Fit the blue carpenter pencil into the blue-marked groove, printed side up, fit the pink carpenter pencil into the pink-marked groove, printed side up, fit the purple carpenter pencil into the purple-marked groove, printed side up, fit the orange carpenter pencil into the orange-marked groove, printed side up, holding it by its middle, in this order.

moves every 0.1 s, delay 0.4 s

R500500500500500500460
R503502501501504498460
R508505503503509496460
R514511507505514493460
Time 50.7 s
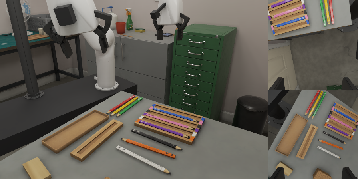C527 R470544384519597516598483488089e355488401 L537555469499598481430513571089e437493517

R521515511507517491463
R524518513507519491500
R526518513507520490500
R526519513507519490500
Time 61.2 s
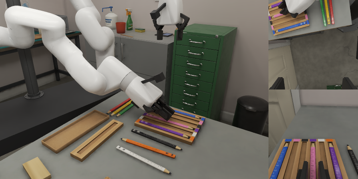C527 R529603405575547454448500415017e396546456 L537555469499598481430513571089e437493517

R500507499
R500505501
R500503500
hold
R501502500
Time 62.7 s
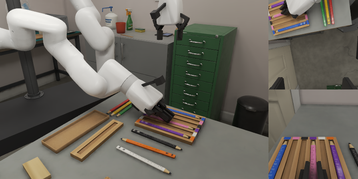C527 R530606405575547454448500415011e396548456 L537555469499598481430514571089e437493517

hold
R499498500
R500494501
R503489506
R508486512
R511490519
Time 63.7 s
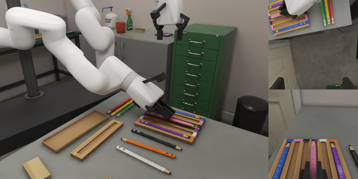C527 R531603406575547454448500415011e396547456 L537555469499598481430513571089e437493517

R503505505
R501504500
hold
hold
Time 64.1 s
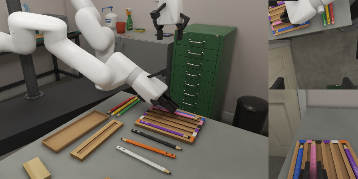C527 R536602414575547454448500415011e396552458 L537555469500598481430513571089e437493517

hold
R500502500
R500503500
R500505500
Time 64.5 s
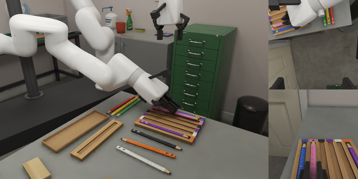C527 R537603415575547454448500415011e396554457 L537555469500598481430513571089e437493517

R500505500
R500504500
R499503500
hold
hold
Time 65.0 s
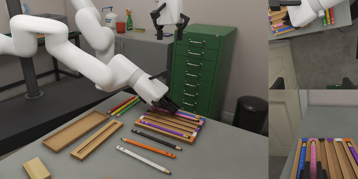C527 R537604415575547454448500415011e396555457 L537555469499598481430513571089e437493517

hold
R501500500500500500510
R501500500500500500506
hold
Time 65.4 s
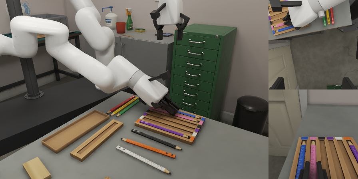C527 R536606415575547454448500415011e396555458 L537555469499598481430513571089e437493517

hold
hold
hold
R499494499
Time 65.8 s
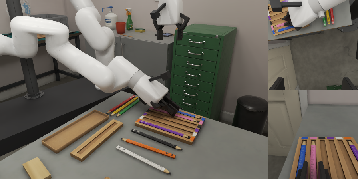C527 R537606415575547454448500415017e396555457 L537555469499598481430513571089e437493517

R498489497
R492487488
R486492477
R481496466
R481498464
R482499468
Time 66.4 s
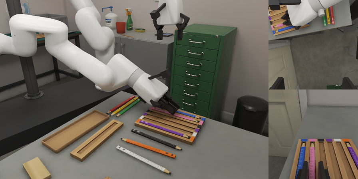C527 R536603415576546454448500415017e396554458 L537555469499598481430513571089e437493517

R484501472
R487500478
R489502482
R493504490
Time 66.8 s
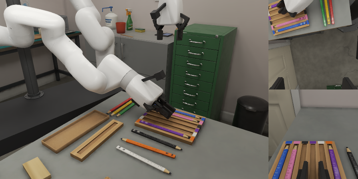C527 R529601403575547454448500415017e396545456 L537555469499598481430513571089e437493517

R497505493
R500505498
hold
R500500500
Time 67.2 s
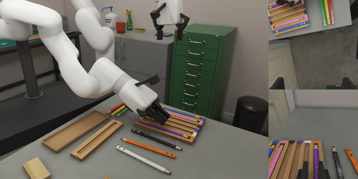C527 R524601395576547454448500415017e397538452 L537555469499598481430514571089e437493517

hold
hold
R500500500
R500501500
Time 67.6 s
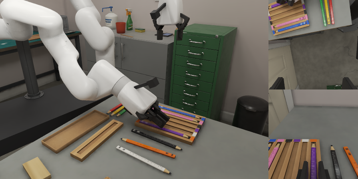C527 R523603394575547454448500415017e397538451 L537555469499598481430513571089e437493517

R500503500
R500506500
R500508500
R500507500
R500505500
R501503500
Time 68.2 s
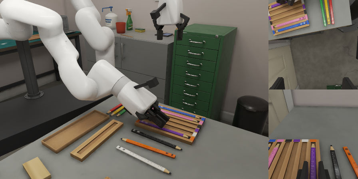C527 R523603394575547454448500415017e397538451 L537555469499598481430513571089e437493517

hold
hold
hold
R500503500
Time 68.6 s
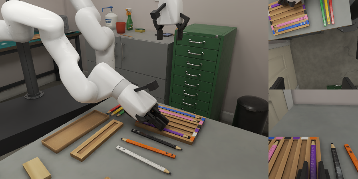C527 R523606394576547454448500415017e398540451 L537555469499598481430513571089e437493517

hold
hold
R500503500501500501491
R500503500501500501491
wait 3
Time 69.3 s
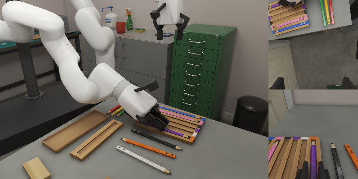C527 R523606394576546454448500415017e398540451 L537555469499598481430514571089e437493517

R499503501500500500496
hold
hold
hold
hold
